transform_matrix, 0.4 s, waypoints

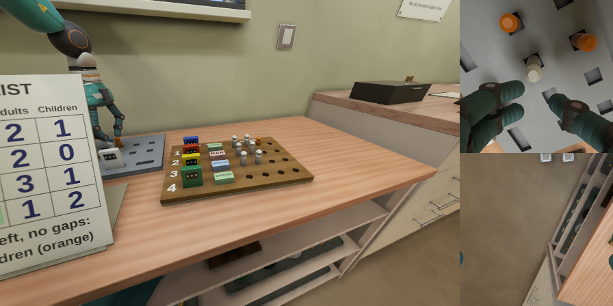R 318 -192 1294, 0 0 -100, 0 100 0, 126, tips 0 -75 146, 12 74 147, -12 74 147. L 213 627 871, 0 0 -100, 83 56 0, 21, tips 0 19 145, 12 -18 146, -12 -18 146. Base. Head 46 30. Camera 171 65 1061, 60 62 -51, 72 -70 0
right matrix: -1.000 0.000 0.000 0.318 0.000 1.000 -0.001 -0.192 0.000 -0.001 -1.000 1.294; gripper: 0.126; thumb: 0.000 -0.075 0.146; index: 0.012 0.074 0.147; middle: -0.012 0.074 0.147
left matrix: -0.559 0.829 0.005 0.213 0.829 0.559 -0.002 0.627 -0.004 0.003 -1.000 0.871; gripper: 0.021; thumb: 0.000 0.019 0.145; index: 0.012 -0.018 0.146; middle: -0.012 -0.018 0.146
base: 0.000 0.000 0.000
head: 0.800 0.532

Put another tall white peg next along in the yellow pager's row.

right matrix: -1.000 0.000 0.001 0.318 0.000 1.000 -0.001 -0.192 -0.001 -0.001 -1.000 1.294
left matrix: -0.557 0.830 0.002 0.200 0.830 0.557 0.000 0.644 -0.001 0.002 -1.000 0.870; gripper: 0.020; index: 0.012 -0.019 0.146
